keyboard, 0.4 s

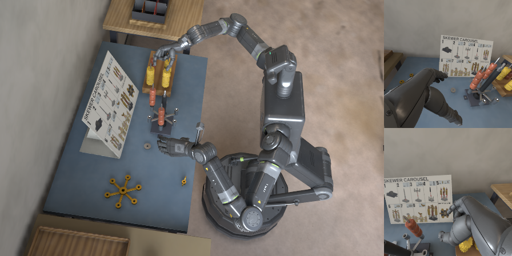R 10 1375 1333, -27 78 -57, -90 0 43, 32, tips 15 14 124, 15 79 125, 7 43 72, -10 40 63, -22 40 56. L 83 1411 940, -4 72 70, 100 0 6, 96, tips 15 12 123, 21 -106 124, 4 -106 125, -13 -107 122, -28 -104 102. Base. Camera 1626, 9 81 58, 99 -11 0

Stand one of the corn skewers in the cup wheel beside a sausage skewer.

R> d22 f33 w78 i1 e13 l1 little 0 0 2
